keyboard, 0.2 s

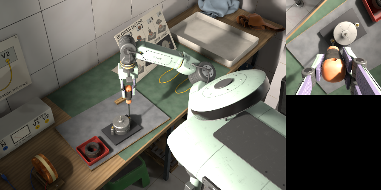R -65 1047 1099, -1 100 -4, -99 -2 -10, 31. Base. Camera 2148, 0 70 72, 100 0 0

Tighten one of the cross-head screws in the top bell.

> q18 x31
